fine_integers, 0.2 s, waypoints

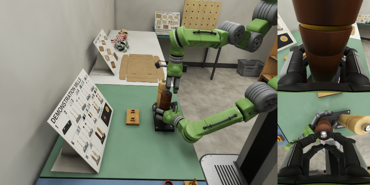R 593 57 1026, 0 0 -100, -14 -99 0, 16, tips 18 -16 147, 18 17 147, -18 7 143, -18 -7 143. L 632 13 899, 46 -88 -10, -89 -46 0, 24, tips 18 20 147, 18 -20 146, -18 -20 146, -18 20 146. Base. Camera 787 821 1480, -4 -85 -52, -100 2 5
59253,5712,102606,31327,-2251,36,1625,1801,-1561,14655,1842,1663,14680,-1842,706,14334,-1842,-726,14320,63201,1330,89940,16470,-9995,14827,2369,1843,1965,14666,1842,-2004,14618,-1842,-1959,14630,-1842,1959,14633,0,0,0

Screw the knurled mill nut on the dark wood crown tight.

59331,5687,102567,31340,-2134,41,1970,1801,-1794,14657,1842,1851,14683,-1842,979,14330,-1842,-998,14316,63149,1303,89935,16476,-9998,14824,2409,1843,1989,14617,1842,-1992,14604,-1842,-1984,14614,-1842,1984,14618,39,0,0
